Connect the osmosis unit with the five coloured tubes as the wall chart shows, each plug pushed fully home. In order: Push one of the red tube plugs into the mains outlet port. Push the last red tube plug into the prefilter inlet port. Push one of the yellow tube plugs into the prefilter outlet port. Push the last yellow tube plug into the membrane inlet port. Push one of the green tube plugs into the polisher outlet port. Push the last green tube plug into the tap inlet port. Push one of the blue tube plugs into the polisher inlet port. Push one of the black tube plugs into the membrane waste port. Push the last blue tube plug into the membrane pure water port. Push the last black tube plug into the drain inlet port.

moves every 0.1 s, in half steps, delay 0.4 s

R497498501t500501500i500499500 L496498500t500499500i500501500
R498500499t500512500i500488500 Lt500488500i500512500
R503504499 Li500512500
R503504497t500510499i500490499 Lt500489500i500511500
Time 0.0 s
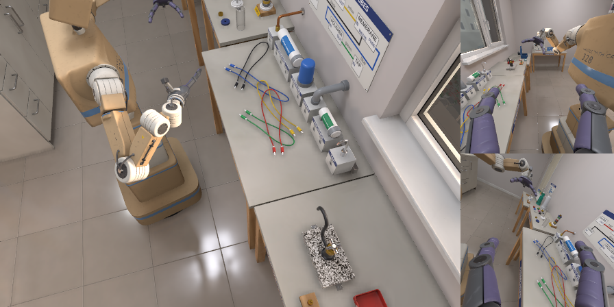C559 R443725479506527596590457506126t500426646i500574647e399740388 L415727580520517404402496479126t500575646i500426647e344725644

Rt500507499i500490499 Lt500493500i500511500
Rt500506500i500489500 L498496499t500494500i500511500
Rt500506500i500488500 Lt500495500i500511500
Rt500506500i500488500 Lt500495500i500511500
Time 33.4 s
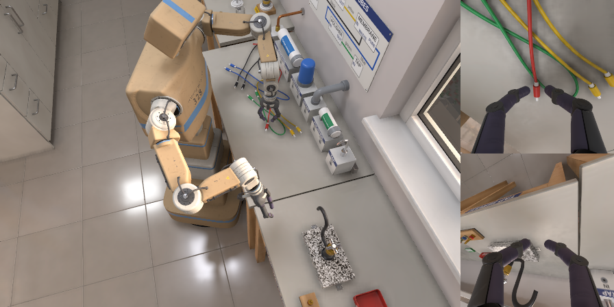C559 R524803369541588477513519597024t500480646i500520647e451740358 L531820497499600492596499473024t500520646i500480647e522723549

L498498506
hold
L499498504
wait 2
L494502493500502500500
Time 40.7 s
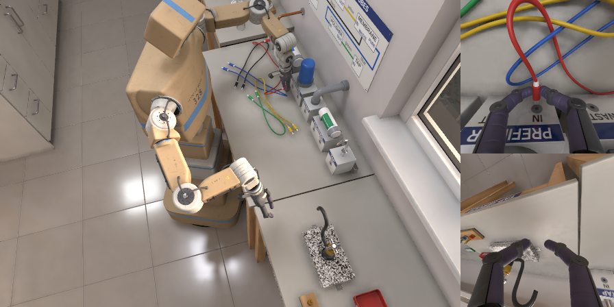C559 R524803369541588477513519597024t500480646i500520647e451740358 L557819548509599506471496596007t500511645i500487645e521726581

L511498504
L511498504
L509498505
L505498504
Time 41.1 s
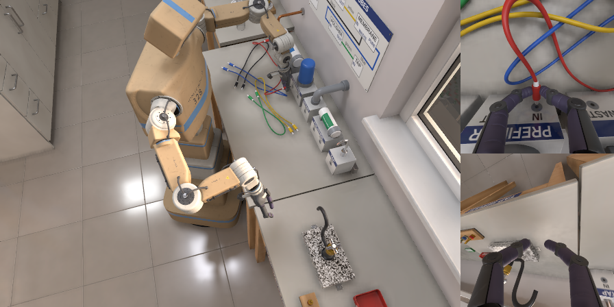C559 R524803369541588477513519597024t500480646i500520647e451740358 L558819548514599507473497596007t500511645i500487645e520726582

L501498503
hold
hold
L507498505
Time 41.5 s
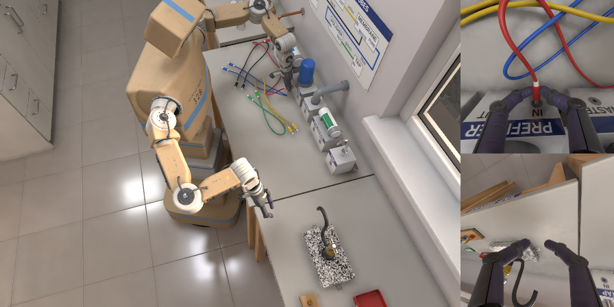C559 R524803369541588477513519597024t500480646i500520647e451740358 L560819549514599507473497596007t500511645i500487645e520726581

L512498507501502498500
L516496508
L518496509499500497500
L519496507
L521496508
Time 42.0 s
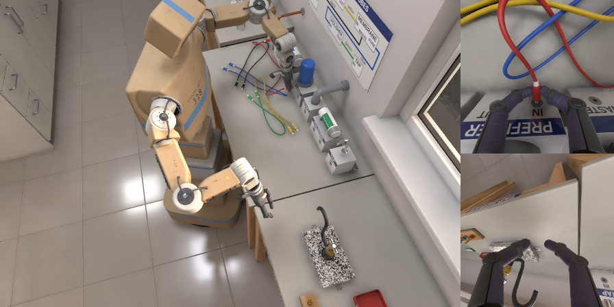C559 R524803369541588477513519597024t500480646i500520647e451740358 L561819549514599507473497596007t500511645i500487645e521726581

L522496509
L522496509
hold
L514496508
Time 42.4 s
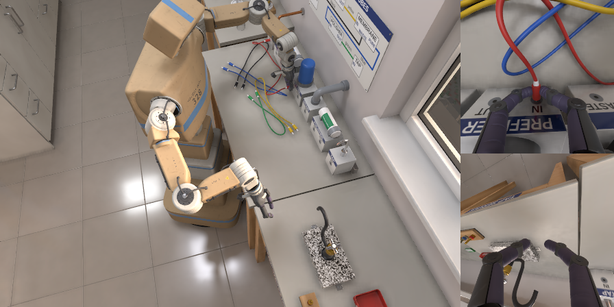C559 R523803369541588477513519597024t500480646i500520647e451740359 L562819549513599507474497597007t500511645i500487645e521726580

hold
hold
L509498505
L503498503
L499498502
